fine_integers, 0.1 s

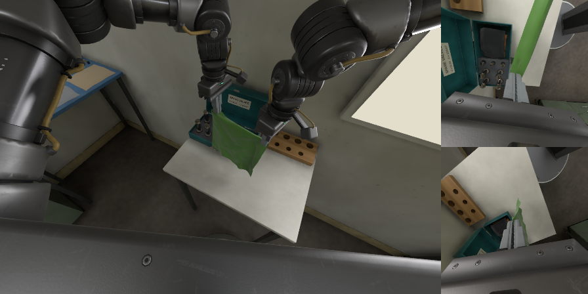R 427 -105 305, 4 5 -100, -77 64 0, 2. L 556 55 305, -3 -5 -100, -85 52 0, 1. Base. Head 5 55. Camera 123 6 693, 57 5 -82, 9 -100 0
42695,-10470,30548,-13118,27946,433,221,55588,5456,30481,15136,-26968,387,128,0,0,0,856,9594

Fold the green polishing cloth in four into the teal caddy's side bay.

42614,-10450,30583,-13119,27944,421,286,55609,5446,30562,15141,-26991,379,266,2,0,-1082,869,9594
